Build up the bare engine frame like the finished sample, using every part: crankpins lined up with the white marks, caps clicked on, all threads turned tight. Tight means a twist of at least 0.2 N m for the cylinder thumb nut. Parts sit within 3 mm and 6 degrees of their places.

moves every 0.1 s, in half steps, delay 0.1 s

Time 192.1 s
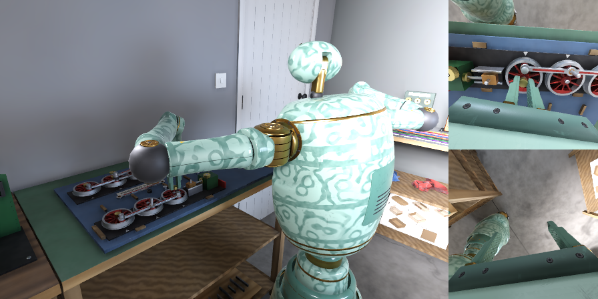C520 R656599571500600502588499548098e696562512 L458612462501600500417501444016e460559389

hold
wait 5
L498500500
L496502501500500502500
L494502501
L494502501502500501500
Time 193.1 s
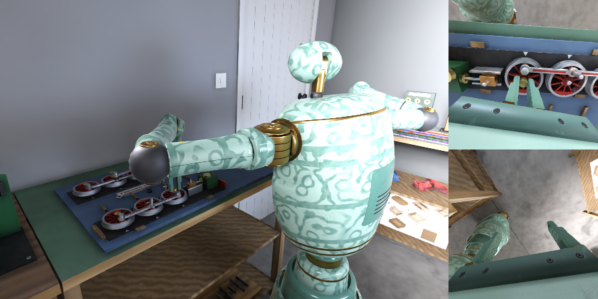C520 R656599571500600502588499548098e696562512 L458613462500600501417500444016e460559389

L494504501
L498506500500500502500
L500508500
L500510500
L500510500
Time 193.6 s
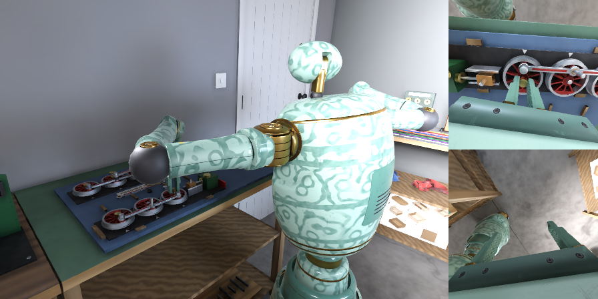C520 R656599571500600502588499548098e696562512 L457615463499600501417500444016e460559389

L500510498
L500512498
L500516498
L500514500
L498514500
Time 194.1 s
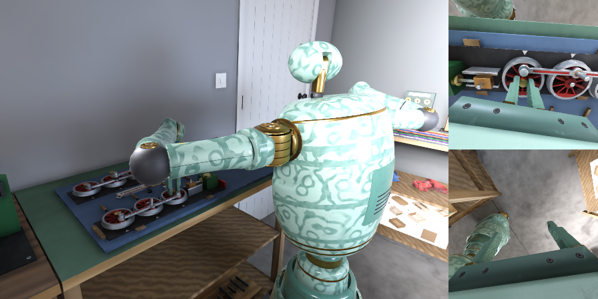C520 R656599571500600502588499548098e696562512 L457617463499600501417500444016e460560389

L498516500
L498500500
hold
hold
L498500500
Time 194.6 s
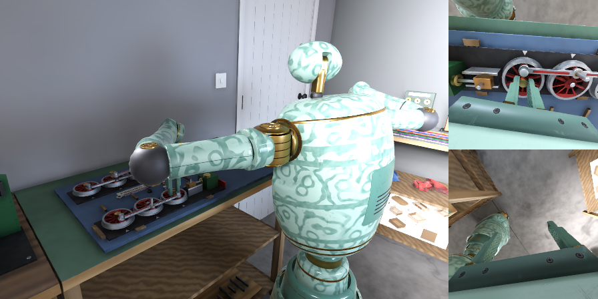C520 R656599571500600502588499548098e696562512 L457617463499600501417500444016e460560389

hold
hold
L498500500500500500511
L498498500
hold
hold
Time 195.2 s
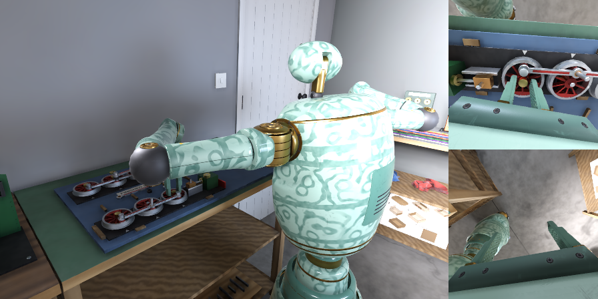C520 R656599571500600502588499548098e696562512 L457617463499600501417500444027e460560390

hold
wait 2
L501484498
L500468500
L493452504
L480446513500502500506
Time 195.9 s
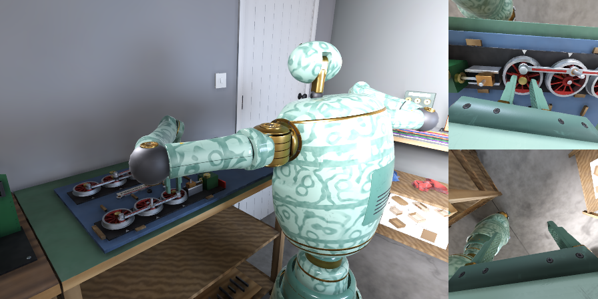C520 R656599571500600502588499548098e696562512 L457613463499600501417500444027e460559389

L455460527500504500500
L434484541500506500500
L416506551500506500500
L410520555500506500500
L426536545500506502500
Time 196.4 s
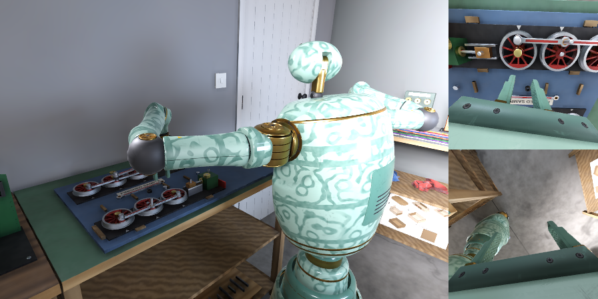C520 R656599571500600502588499548098e696562512 L444606471500600501415500447033e456557399

L448546531500504502500
L473542517
L489530507
L498516500
hold
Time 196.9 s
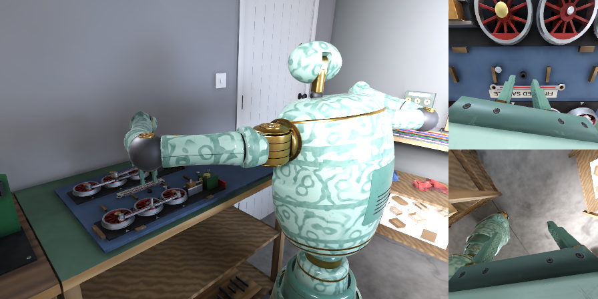C520 R656599571500600502588499548098e696562512 L432615478500600501414501449033e454560408

hold
hold
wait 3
L500506500
L500514500
L500526500
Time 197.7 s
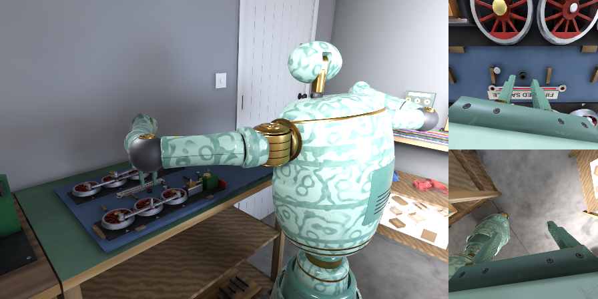C520 R656599571500600502588499548098e696562512 L432617478500600501414500449033e454561408

L500532502
L500528502
L502518501
L502508500
hold
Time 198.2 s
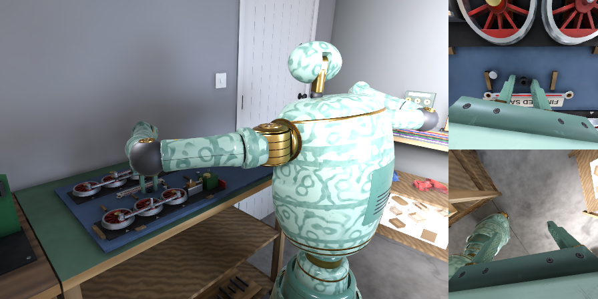C520 R656599571500600502588499548098e696562512 L432624479500600501414500449033e454563409

hold
L500500500500500500467
L500500498
hold
hold
L500498500
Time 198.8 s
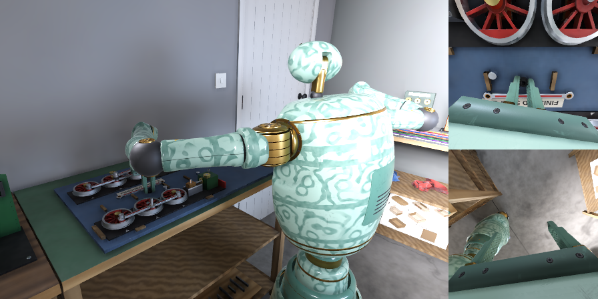C520 R656599571500600502588499548098e696562512 L432624479500600501414500449016e454564409

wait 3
L500488500
L501472498
L504446485
L511426469
L518420446498498500500
